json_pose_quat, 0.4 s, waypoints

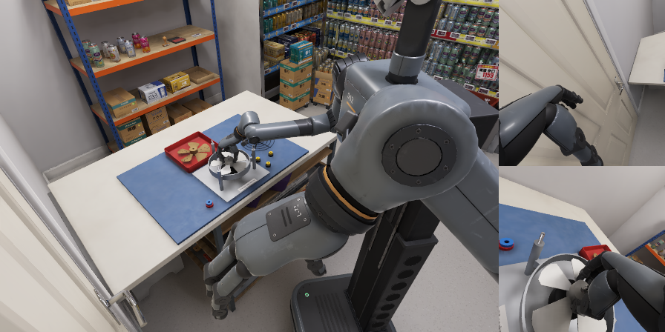R 465 -443 105, 1 2 -100, 93 -35 0, 32, tips 16 21 123, 26 69 124, 6 70 125, -14 43 57. L 429 416 616, 0 0 -100, -100 0 0, 96, tips 17 13 122, 29 -106 123, 6 -107 125, -18 -107 121. Base. Camera 459 601 946, -6 -76 -65, -99 12 -5
{"right": {"position": [0.465, -0.443, 0.105], "rotation": [0.004, -0.823, -0.568, -0.008], "gripper": 0.032, "thumb": [0.016, 0.021, 0.123], "index": [0.026, 0.069, 0.124], "middle": [0.006, 0.070, 0.125], "ring": [-0.014, 0.043, 0.057]}, "left": {"position": [0.429, 0.416, 0.616], "rotation": [0.000, 0.707, -0.707, 0.000], "gripper": 0.096, "thumb": [0.017, 0.013, 0.122], "index": [0.029, -0.106, 0.123], "middle": [0.006, -0.107, 0.125], "ring": [-0.018, -0.107, 0.121]}, "base": [0.000, 0.000, 0.000]}

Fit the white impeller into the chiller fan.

{"right": {"position": [0.465, -0.443, 0.101], "gripper": 0.017, "thumb": [0.017, 0.034, 0.121], "index": [0.026, 0.064, 0.123], "middle": [0.006, 0.063, 0.122], "ring": [-0.013, 0.042, 0.057]}, "left": {"position": [0.429, 0.416, 0.615]}}
